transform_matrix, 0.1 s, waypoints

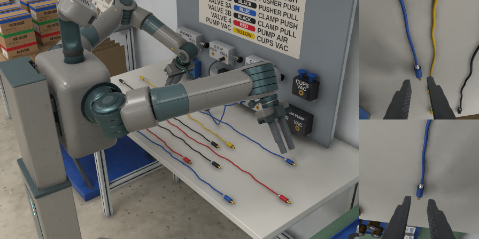R 680 -347 58, 4 -57 -82, 100 8 0, 30. L 595 349 58, -3 57 -82, -100 -5 0, 30. Base. Camera -313 -1286 979, 43 74 -51, 85 -52 -3
right matrix: -0.063 0.997 0.043 0.680 0.818 0.076 -0.570 -0.347 -0.571 -0.001 -0.821 0.058; gripper: 0.030
left matrix: 0.038 -0.999 -0.029 0.595 -0.818 -0.047 0.573 0.349 -0.574 0.002 -0.819 0.058; gripper: 0.030
base: 0.000 0.000 0.000

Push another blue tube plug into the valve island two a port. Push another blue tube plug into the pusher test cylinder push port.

right matrix: -0.064 0.997 0.043 0.680 0.819 0.077 -0.569 -0.355 -0.571 -0.001 -0.821 0.032
left matrix: 0.037 -0.999 -0.029 0.595 -0.818 -0.047 0.573 0.359 -0.573 0.002 -0.819 0.031
